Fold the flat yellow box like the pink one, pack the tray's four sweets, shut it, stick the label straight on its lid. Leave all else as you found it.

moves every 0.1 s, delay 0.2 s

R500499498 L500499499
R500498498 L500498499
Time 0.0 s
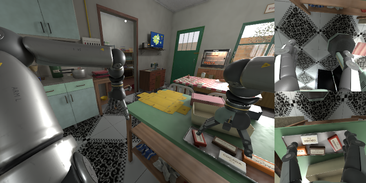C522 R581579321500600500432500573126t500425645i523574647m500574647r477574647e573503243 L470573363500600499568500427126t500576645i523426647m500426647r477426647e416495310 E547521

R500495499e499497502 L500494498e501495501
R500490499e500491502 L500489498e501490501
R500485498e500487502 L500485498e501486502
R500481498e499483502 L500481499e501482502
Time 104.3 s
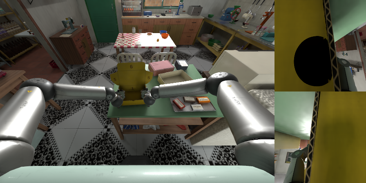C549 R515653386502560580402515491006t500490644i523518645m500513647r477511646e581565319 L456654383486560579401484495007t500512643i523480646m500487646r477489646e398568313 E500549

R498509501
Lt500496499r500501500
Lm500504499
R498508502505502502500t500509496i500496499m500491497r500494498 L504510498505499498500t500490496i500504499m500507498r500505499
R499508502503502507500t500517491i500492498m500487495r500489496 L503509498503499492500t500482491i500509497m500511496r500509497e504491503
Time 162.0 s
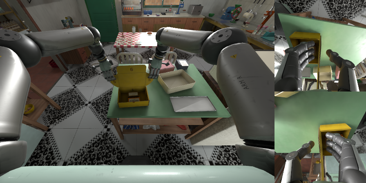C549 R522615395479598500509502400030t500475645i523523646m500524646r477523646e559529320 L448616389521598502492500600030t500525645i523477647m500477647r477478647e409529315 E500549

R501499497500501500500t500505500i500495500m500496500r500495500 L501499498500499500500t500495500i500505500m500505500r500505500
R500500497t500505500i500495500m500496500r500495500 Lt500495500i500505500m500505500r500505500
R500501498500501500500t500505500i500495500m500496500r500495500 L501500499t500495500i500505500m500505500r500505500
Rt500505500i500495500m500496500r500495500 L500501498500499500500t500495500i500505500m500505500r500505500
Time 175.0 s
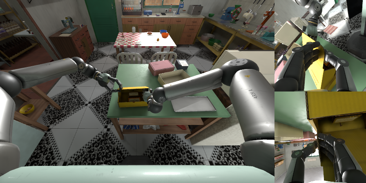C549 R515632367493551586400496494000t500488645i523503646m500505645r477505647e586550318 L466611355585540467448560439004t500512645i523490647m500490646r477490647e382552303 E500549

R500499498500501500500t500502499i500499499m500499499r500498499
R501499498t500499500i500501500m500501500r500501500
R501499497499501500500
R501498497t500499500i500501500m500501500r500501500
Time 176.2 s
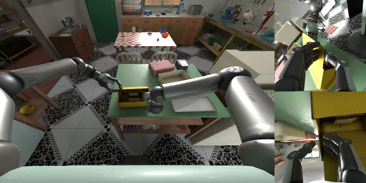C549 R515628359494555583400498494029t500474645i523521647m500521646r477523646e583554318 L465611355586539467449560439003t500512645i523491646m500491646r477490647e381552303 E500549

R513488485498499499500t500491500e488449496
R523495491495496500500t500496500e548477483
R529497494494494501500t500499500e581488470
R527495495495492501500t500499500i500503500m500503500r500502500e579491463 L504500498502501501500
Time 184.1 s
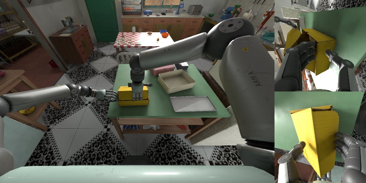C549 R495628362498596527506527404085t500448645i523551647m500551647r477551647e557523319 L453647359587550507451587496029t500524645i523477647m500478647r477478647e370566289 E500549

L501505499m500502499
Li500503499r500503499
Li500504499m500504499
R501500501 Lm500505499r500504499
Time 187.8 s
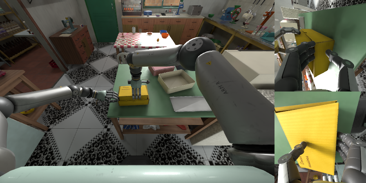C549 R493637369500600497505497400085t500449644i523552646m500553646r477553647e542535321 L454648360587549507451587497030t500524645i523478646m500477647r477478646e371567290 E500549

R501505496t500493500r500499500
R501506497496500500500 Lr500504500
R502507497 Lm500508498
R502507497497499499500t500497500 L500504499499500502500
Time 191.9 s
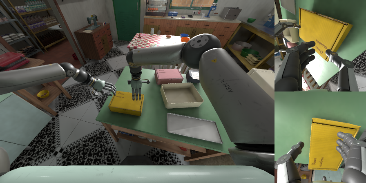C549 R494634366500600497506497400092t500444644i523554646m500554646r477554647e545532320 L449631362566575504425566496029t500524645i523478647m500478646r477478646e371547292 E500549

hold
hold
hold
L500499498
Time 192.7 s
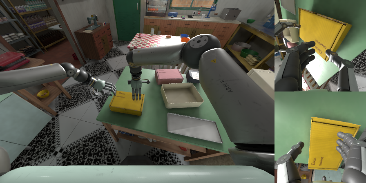C549 R494635366500600497506497400092t500444644i523554646m500554646r477554647e545533320 L449631362566575504425566495029t500524645i523478647m500478646r477478646e372547293 E500549

Rt500485501i500535491m500516500r500537489
Rt500487500i500534488m500515500r500535485
Ri500528485m500509499r500524486
Rt500494499
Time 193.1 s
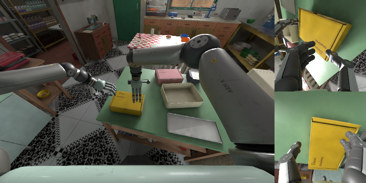C549 R494635366500600497506497400122t500431646i523587640m500570647r477590638e545533320 L449631362566575504425566495029t500524645i523478647m500478646r477478646e372547293 E500549

hold
hold
R508492501t500502499m500497500
R515485503500501501500t500506500m500494500
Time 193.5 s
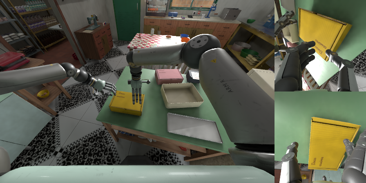C549 R494635366500600497506497400126t500425645i523602629m500574646r477602630e545532320 L449631362566575504425566495029t500524645i523478647m500478646r477478646e372547293 E500549

R519481503500507504500t500509500m500491500
R520483502501514508500t500510500m500490500
R522485504501517509500t500510500m500489500
R524488505500517509500t500508500m500489500
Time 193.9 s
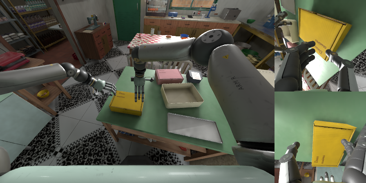C549 R501628368494600498495497400112t500434645i523603629m500564647r477602629e557529320 L450631362566575504425567495029t500524645i523478647m500478646r477478646e372547293 E500549

R527494506501516510500t500506500m500489500
R532499506501517510500t500506499m500489500 L500499499
R534501506500517509500t500506499m500489500
R535501507501517510500t500507499m500488500
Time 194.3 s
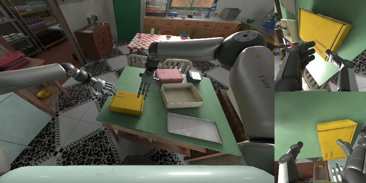C549 R511625371480598502471496404091t500442646i523603629m500551647r477602629e577531318 L449631362566575504425566495029t500524645i523478647m500478646r477478646e371547293 E500549

R534501507501516510500t500508500m500488500
R535501507501516509500t500509500m500488500
R534501508501517509500t500509500m500488500e535511483
R533501507501517510500t500509500m500488500e532511482
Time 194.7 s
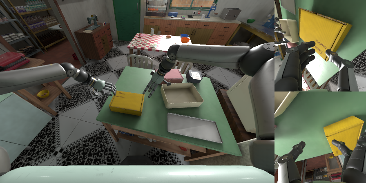C549 R526625375468594510448491415069t500450645i523603629m500537647r477602629e596537311 L449631362566575504425566495029t500524645i523478647m500478646r477478646e371547293 E500549

R533501507501517510500t500509500m500495500
R533501506501517509500t500509500m500495500
R533501506501516509500t500510500
R534501507501516510500t500511500
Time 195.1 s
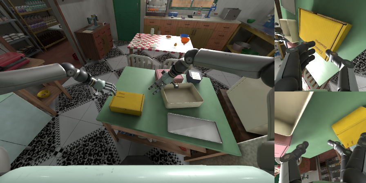C549 R540626379458589520430483431050t500459645i523603629m500528647r477602629e611542302 L449631362566575504425566496029t500524645i523478647m500478646r477478646e371547293 E500549

R533502507501517510500t500505500
R533501507501517509500t500503499i500499501m500493498r500499501
R532501507501517509500t500501500i500500499m500499500r500501500
R532501507501517509500t500505500m500501500
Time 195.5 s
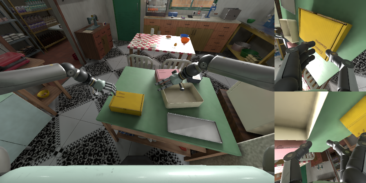C549 R553627382453583531419474448040t500467645i523603629m500525647r477602629e619547295 L449631362566575504425566495029t500524645i523478647m500478646r477478646e371547293 E500549

R533501507501517509500
R532501507501517509500t500502500i500502498m500501500
R532501507501517510500t500504499i500502498m500493498r500499500e510506483
R532501507501517510500t500502500m500501500r500502498
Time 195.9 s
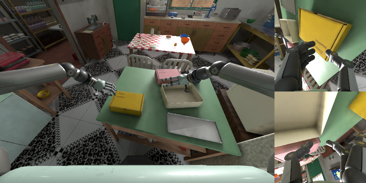C549 R568628386452575546412461472035t500471645i523599632m500524646r477601630e628553283 L449631362566575504425566495029t500524645i523478647m500478646r477478646e371547293 E500549

R533501507501517509500
R532501507501517509500i500502498r500503498
R531500507502517509500r500504496
R531500507502516509500i500505496r500502498
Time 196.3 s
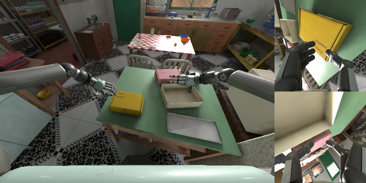C549 R581628390455568557414450491033t500473645i523598633m500524646r477600631e631555278 L449631362566575504425566495029t500524645i523478647m500478646r477478646e371547293 E500549

R531501507501516509500
R531501507501517509500
R531501507501517509500
R531500507501517509500i500502498
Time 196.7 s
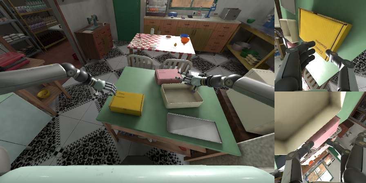C549 R597629394462561570424437514034t500473645i523601631m500525646r477603629e634559272 L449631362566575504425566495029t500524645i523478647m500478646r477478646e371547293 E500549

R531500507501517509500
R531501507501517509500
R527502507501517509500i500503498
R524503508501517509500e498505504
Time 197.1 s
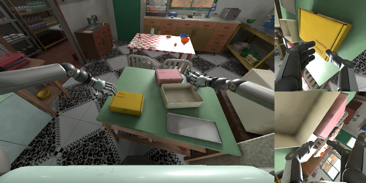C549 R611630398473556579439427531034t500473645i523600631m500525646r477603629e634561269 L449631362566575504425566495029t500524645i523478647m500478646r477478646e371547293 E500549

R519505508502517509500i500502498e497504506
R515505508502517508500
R512507507501517509500
R511508507501517509500
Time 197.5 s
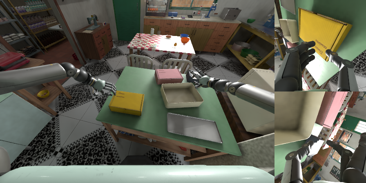C549 R620631402485552584457420542034t500473645i523603629m500525646r477603629e634562270 L449631362566575504425566495029t500524645i523478647m500478646r477478646e371547293 E500549

R511508507501517509500
R512507508501517509500
R511508508501517509500
R512508508501517509500
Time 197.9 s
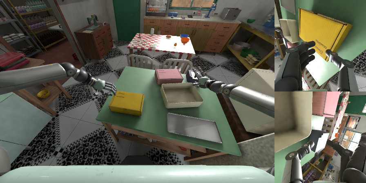C549 R625635405500550587481415549034t500473645i523603629m500525646r477603629e632565273 L449631362566575504425566495029t500524645i523478647m500478646r477478646e371547293 E500549

R511507507501517508500
R512507507501516508500
R512507508500510505500
R512507507
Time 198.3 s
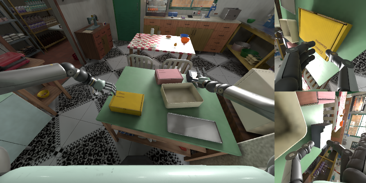C549 R631639409515550585505413550034t500473645i523603629m500525646r477603629e629569277 L449631362566575504425566495029t500524645i523478647m500478646r477478646e371547293 E500549

R507504503
hold
hold
hold
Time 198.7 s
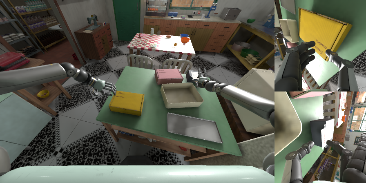C549 R635642412518551584511414550034t500473645i523603629m500525646r477603629e626572281 L449631362566575504425566495029t500524645i523478647m500478646r477478646e371547293 E500549

hold
R499498500
R497498500
hold
hold
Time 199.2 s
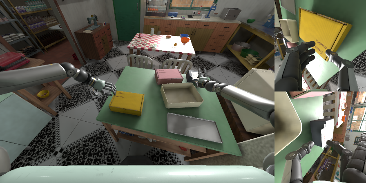C549 R635642412518551584511414550034t500473645i523603629m500525646r477603629e626572281 L449631362566575504425566495029t500524645i523478647m500478646r477478646e371547293 E500549

hold
R503500506502500500500t500501500m500499500
R505502512503501500500t500503499i500498501m500496499r500499501
R505503514503501500500t500501500i500499500m500499500r500500501
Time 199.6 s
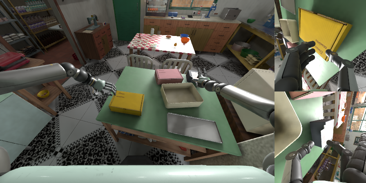C549 R635641413518550584511414549034t500473645i523603629m500525646r477603629e625573282 L449631362566575504425566495029t500524645i523478647m500478646r477478646e371547293 E500549

R505502513t500504500m500497500
R503501510501501499500t500504501i500501499m500497501
R501499506t500504500
R500498502501500500500t500505500i500501500m500496500r500501499
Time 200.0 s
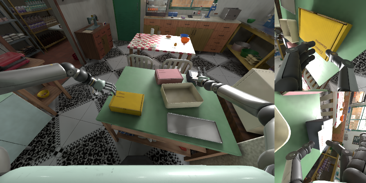C549 R637643418519548586511412546030t500475645i523601629m500523646r477603629e622575286 L449631362566575504425566495029t500524645i523478647m500478646r477478646e371547293 E500549

Rt500505500m500495500
Rt500505500m500495500
Rt500505500m500495500
Rt500505500m500495500
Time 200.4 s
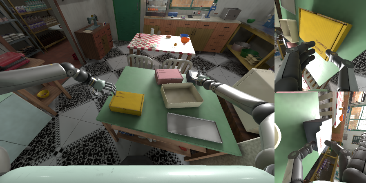C549 R638643420520547586511412545019t500481645i523603628m500518647r477601630e620576288 L449631362566575504425566495029t500524645i523478647m500478646r477478646e371547293 E500549

Rt500505500m500495500
Rt500505500m500495500
Rt500505500m500495500
Rt500505500m500495500
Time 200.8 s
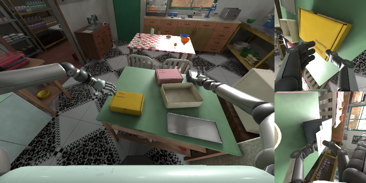C549 R638643420520547586511412545008t500486645i523603629m500512647r477601630e620576288 L449631362566575504425566495029t500524645i523478647m500478646r477478646e371547293 E500549

Rt500505500m500495500
Rt500505500m500495500
Rt500503498i500499501m500494497r500501499
Rt500507496i500495504m500488493r500498502
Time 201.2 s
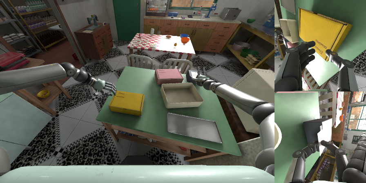C549 R638643420520547586511412546001t500490645i523603629m500509647r477601630e620576288 L449631362566575504425566495029t500524645i523478647m500478646r477478646e371547293 E500549

Rt500509495i500494505m500483491r500494505
Ri500494505m500484492r500492506
Rt500509496i500494505r500492506
R499494498504500499500i500494505r500493505
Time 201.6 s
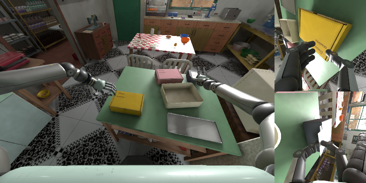C549 R638643420520547586511412545000t500492644i523599632m500508646r477599632e620576288 L449631362566575504425566495029t500524645i523478647m500478646r477478646e371547293 E500549

R499485498511500497500i500493505r500493504e503502495
R499476498516500496500i500494504r500494504
R500467499518500496500m500485493r500495503
R496466499517500496500i500496502r500494503
